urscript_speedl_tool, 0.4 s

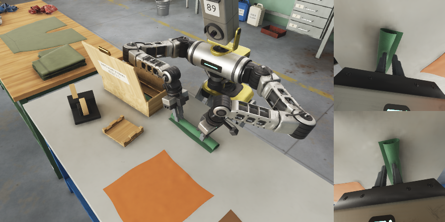R 55 739 805, 18 96 -20, 75 0 66, 16. L 155 739 689, -17 96 20, -75 1 -66, 16. Base. Camera 780, 0 66 76, 100 0 0

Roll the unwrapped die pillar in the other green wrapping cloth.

speedl(in_tool([0.002, -0.019, 0.002, 0.00, 0.00, 0.00]), a=5) # right
rq_move(218) # right
speedl(in_tool([0.001, 0.021, 0.002, 0.00, 0.00, 0.00]), a=5) # left
rq_move(217) # left
set_base([0.000, 0.000, 0.000])
